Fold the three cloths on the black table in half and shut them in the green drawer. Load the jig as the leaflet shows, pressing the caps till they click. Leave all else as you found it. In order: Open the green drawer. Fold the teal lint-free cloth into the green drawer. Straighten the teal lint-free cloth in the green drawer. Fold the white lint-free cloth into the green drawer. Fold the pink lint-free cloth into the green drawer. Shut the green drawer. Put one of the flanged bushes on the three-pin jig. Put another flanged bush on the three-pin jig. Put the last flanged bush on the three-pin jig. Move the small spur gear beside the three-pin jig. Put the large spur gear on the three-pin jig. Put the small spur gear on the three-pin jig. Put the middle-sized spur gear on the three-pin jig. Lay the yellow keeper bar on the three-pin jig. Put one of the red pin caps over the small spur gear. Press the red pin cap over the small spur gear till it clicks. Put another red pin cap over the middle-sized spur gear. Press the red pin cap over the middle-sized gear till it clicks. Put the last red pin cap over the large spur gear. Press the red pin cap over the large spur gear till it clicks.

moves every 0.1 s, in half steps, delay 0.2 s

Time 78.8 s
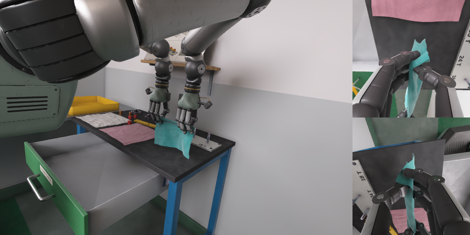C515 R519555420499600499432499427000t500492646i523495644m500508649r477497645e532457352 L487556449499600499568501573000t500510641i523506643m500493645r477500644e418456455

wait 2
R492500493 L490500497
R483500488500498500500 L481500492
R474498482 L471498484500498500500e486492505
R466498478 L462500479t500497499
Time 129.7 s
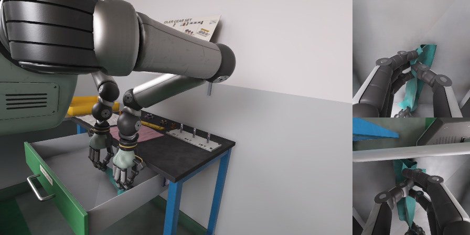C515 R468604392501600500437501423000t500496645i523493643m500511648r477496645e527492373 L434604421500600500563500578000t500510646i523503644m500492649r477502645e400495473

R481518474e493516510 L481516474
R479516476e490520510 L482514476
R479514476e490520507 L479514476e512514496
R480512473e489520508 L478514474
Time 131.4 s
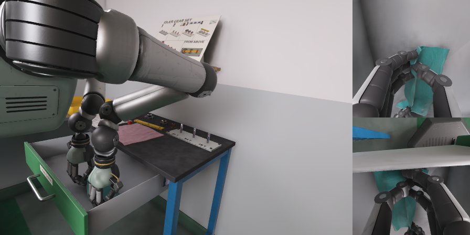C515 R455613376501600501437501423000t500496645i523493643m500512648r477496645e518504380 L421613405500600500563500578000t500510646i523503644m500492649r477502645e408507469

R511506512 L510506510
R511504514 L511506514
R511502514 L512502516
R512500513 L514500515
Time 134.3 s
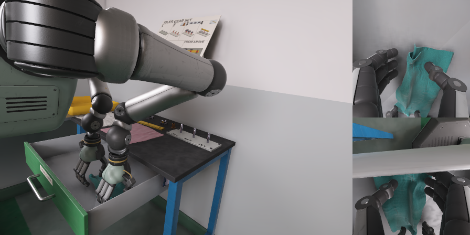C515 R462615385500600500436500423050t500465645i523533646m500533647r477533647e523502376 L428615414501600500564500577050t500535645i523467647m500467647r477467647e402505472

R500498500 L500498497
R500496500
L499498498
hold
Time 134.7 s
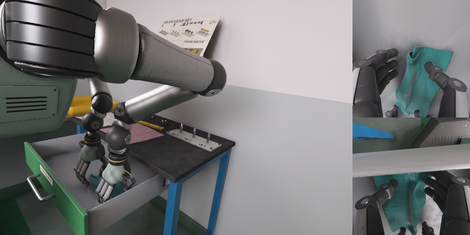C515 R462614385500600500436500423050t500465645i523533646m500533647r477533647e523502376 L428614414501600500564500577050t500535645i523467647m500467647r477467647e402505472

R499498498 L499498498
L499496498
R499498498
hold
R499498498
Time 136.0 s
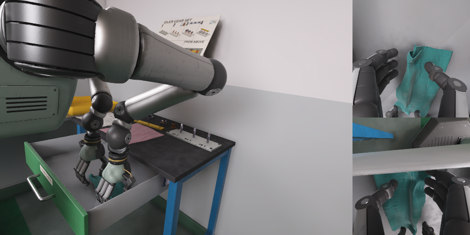C515 R462614385500600500436500423050t500465645i523533646m500533647r477533647e523502376 L428614414500600500564500577050t500535645i523467647m500467647r477467647e402505472

R500492500t500503500i500497500m500496500r500496500 L503492498t500496500i500504500m500503500r500504500
R500486500500500503500t500505500i500495500m500495500r500495500 L505484496501500502500t500495500i500505500m500505500r500505500
R501478502m500495500r500495500 L506478495500500503500t500495500
R504474505498500501500t500501500i500499500m500499500r500499500 L511476494t500496499i500502499m500502499r500502499
R506478508498498501500t500506499i500498500m500497499r500497499e505476496 L513478500498500501500t500498500i500501500m500501500r500501500
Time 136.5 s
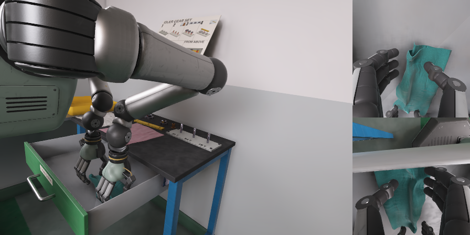C515 R462612385499600499436499423046t500467645i523531646m500530647r477531647e524501375 L429612414500600500564500577046t500533645i523470647m500469647r477470647e403504472

R507488510498498501500t500501500i500501500m500499500r500499500e505482496 L514484505498500501500m500501500
R512494516498500501500t500505499i500498500m500497500r500497500 L515492514e500484500
R518496521t500500501m500500501r500500501 L517496520
R522498526 L521498524
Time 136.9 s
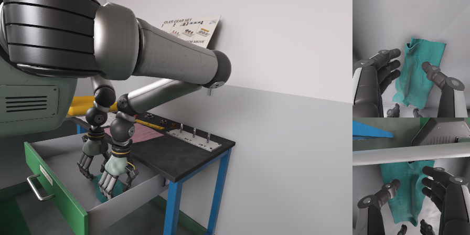C515 R463608387498600498437498423039t500471644i523529646m500527646r477528646e525496375 L432608414499600499564502577040t500529645i523472647m500472646r477472646e404500472

R522500526m500501500r500501500 L522500526
R520502523t500499500 L521502524
R516506521 L518504521
R513514518 L516514518
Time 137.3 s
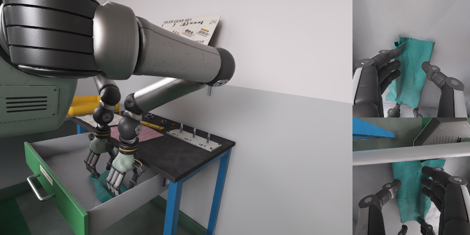C515 R467608391498600498437497423038t500471645i523528646m500527647r477527647e527495373 L435608418499600499564502577039t500529645i523472647m500472646r477472647e403498472

R512522513 L514522515
R509524508 L507524510
R504522505 L504522505
R500518500 L501518502500500500500
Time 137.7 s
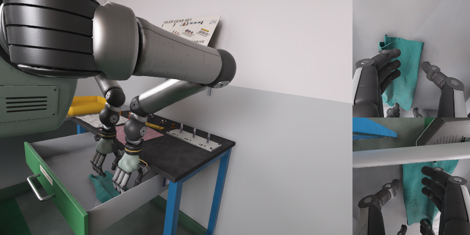C515 R471611396498600498437497423039t500471645i523527646m500527647r477528647e527496372 L440611424499600498564502577039t500529645i523472647m500472646r477472647e402499472

R500512500 L499512498
hold
R499500498 L500500497
hold
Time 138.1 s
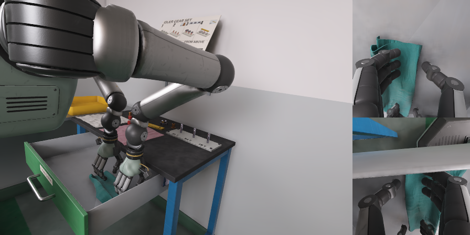C515 R472615397498600498437497423039t500471645i523527646m500527647r477528647e527499372 L440615425498600498564502577039t500529645i523472647m500472646r477472647e402502472

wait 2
R499500498 L499500498
R499502498 L499502498
R499502498 L499502498
R499502498 L499502498
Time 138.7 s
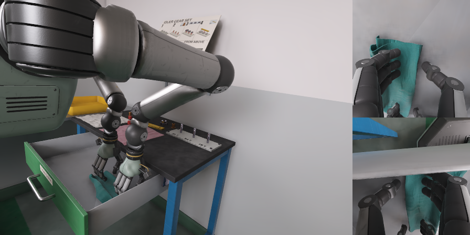C515 R472615397498600498437497423039t500471645i523527646m500527647r477528647e527499372 L441615424498600498564502577039t500529645i523472647m500472646r477472647e403502472

R499502498 L499502498
R499502498 L499502498
R499502498 L499502498
R499502498 L499502498
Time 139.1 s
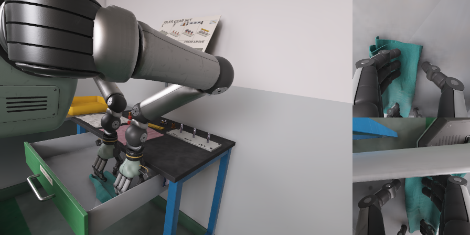C515 R472616397498600498437497423039t500471645i523527646m500527647r477528647e527500372 L440616424498600498564502577039t500529645i523472647m500472646r477472647e403503472

R500504500 L499504498
hold
R499502498 L500502500
hold
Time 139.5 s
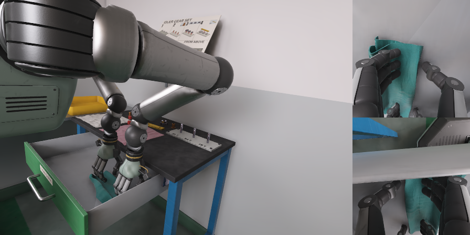C515 R472617397498600498437497423039t500471645i523527646m500527647r477528647e527500373 L440616424498600498564502577039t500529645i523472647m500472646r477472647e403503472

hold
hold
Ri500501501 Li500501500
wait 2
Rt500503500i500497500m500496500r500496500 Lt500496500i500504500m500503500r500504500
Rt500505500i500495500m500495500r500495500 Lt500495500i500505500m500504500r500505500
Ri500495500m500495500r500495500 Lt500495500i500505500m500504500r500505500
R499500498t500505500i500495500m500495500r500495500 Lt500495500i500505500m500504500r500505500
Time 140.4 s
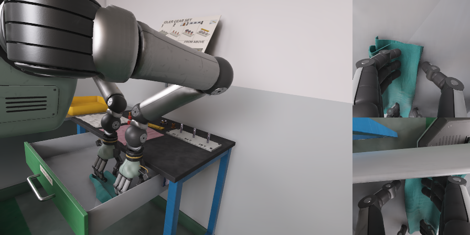C515 R472617397498600498437497423037t500472645i523526647m500526647r477526647e527500373 L441616424498600498564502577037t500528645i523474647m500474646r477474647e403503472

Rt500504500i500495500m500495500r500495500 L499500498t500495500i500505500m500504500r500505500
Rt500504500i500495500m500495500r500495500 Lt500495500i500505500m500504500r500505500
Rt500504500i500495500m500495500r500495500 L499502498t500495500i500505500m500504500r500505500
R502502499t500504500i500496500m500495500r500495500 Lt500495500i500505500m500504500r500505500
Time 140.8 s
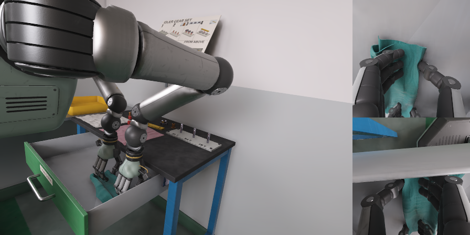C515 R472617397498600498437497423026t500477645i523520646m500520647r477520647e527500373 L441616424498600498564502577027t500523645i523480646m500479646r477479647e403503472

Rt500504500i500496500m500495500r500495500 Lt500495500i500504500m500504500r500505500
Rt500504500i500496500m500495500r500495500 Lt500495500i500504500m500504500r500505500
Rt500504500i500496500m500495500r500495500 Lt500495500i500504500m500504500r500505500
Rt500504500i500496500m500495500r500495500 Lt500494499i500504500m500504500r500505500
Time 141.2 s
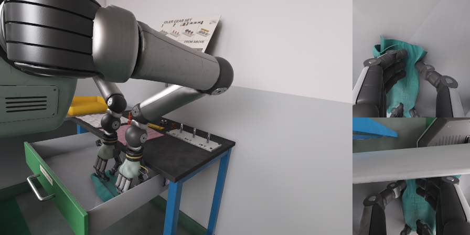C515 R472617397498600498437497423017t500481645i523515646m500515647r477515647e527500372 L441616424498600498564502577018t500518645i523484646m500483646r477484646e403503472

Rt500505500i500496501m500495500r500495500 Li500504500m500504500r500505500
R499500498i500496501m500495500r500495500 L497500500t500494500i500504500m500504500r500505500
Rt500505500i500496501m500495500r500495500 Li500504500m500504500r500505500
R500502500t500505500i500495500m500494500r500494500 L500502500t500496500i500504500m500504500r500505500
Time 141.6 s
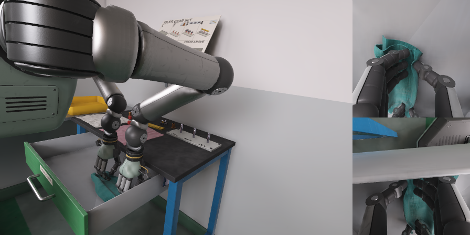C515 R472617397498600498437497423010t500484645i523511646m500511647r477510647e527500372 L440616424498600498564502577010t500514645i523488646m500487646r477488647e403503472

Rt500505500i500495500m500494500r500494500 Lt500495500i500504500m500504500r500505500
Rt500506500i500495500m500494500r500494500 Lt500495500i500504500m500504500r500505500
Rt500506500i500495500m500493499 Lt500494500i500505500m500505500r500505500
R502502499t500502499i500497500m500497499r500498499 Lt500499499i500505500m500506500r500506500
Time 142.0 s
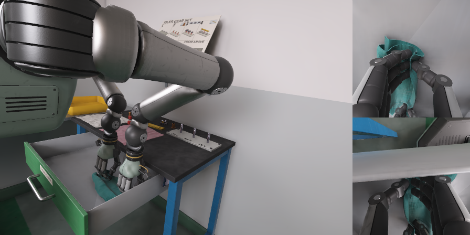C515 R472616397498600498437497423002t500487646i523506647m500506648r477504647e527500372 L440616424498600498564502577002t500510645i523492646m500491647r477494647e402503472

Rt500508497i500496499m500493497r500496498 Lt500499499i500505500m500507499
R499502498t500513494i500495497m500490496r500493497 L499502498t500496499i500501500m500503499r500501500
Rt500516493i500493497m500488495r500492497 Lt500490496i500502498m500504497r500502498
Rr500493497 L500500500t500485494i500504498m500506497r500505497
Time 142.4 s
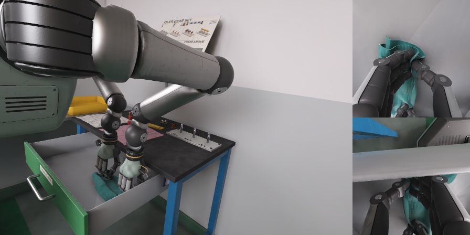C515 R472616397498600498437497423000t500488646i523503647m500506648r477502647e527500372 L440616424498600498564502577001t500511646i523496647m500492648r477498647e402503472

Lt500483492i500506497m500509496r500507496
Ri500499499 Lr500506497
R500500497 L497502500
Lr500504498
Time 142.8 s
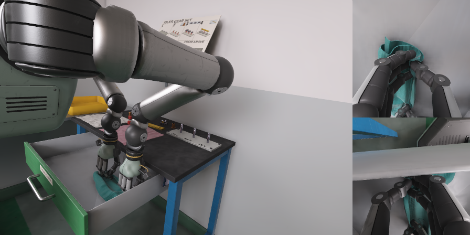C515 R472616397498600498437497423000t500493644i523497644m500507649r477497645e527500372 L441616424499600498564502577000t500507646i523500645m500490648r477500646e403503472

R500502497
R499502498i500499500
hold
hold
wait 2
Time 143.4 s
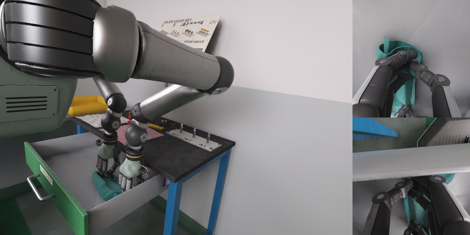C515 R472616397498600498437497423000t500495643i523497644m500507649r477495644e527500372 L441616424499600498564502577000t500507645i523502644m500490648r477501645e402503472

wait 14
R498498497 L498498497
R498492497 L498492497
R498484497502500499500 L498484497
R496476495 L498476497502498499500
R495472494503500498500 L498470497
R496470495 L496468495502500499500
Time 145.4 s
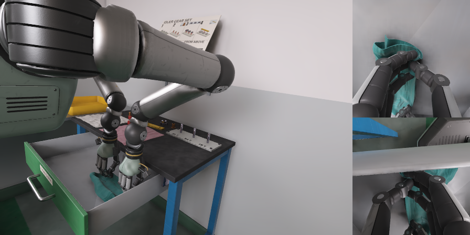C515 R472614397498600499437498423000t500496643i523496644m500507649r477494644e527499372 L440614424498600498564502577000t500506645i523502644m500489648r477502644e402502472

R498468497500500497500 L496470495
R496468495 L496470495502500499500
R495468496 L496468495
R496470495 L496468495
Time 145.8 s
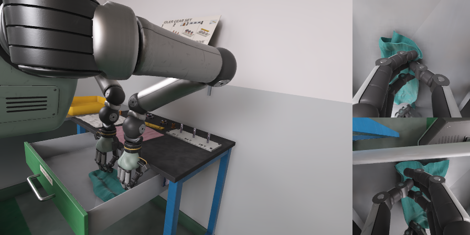C515 R471607396500600500437500423000t500496643i523496644m500507649r477494644e527495372 L440607423500600499563501577000t500506645i523502644m500489648r477503644e402498473

R496470495502500499500 L498468494
R496468495t500500501i500506502m500495497r500508502 L498468494
R498470497t500500501 L498468497
R498470497t500501500 L496470495
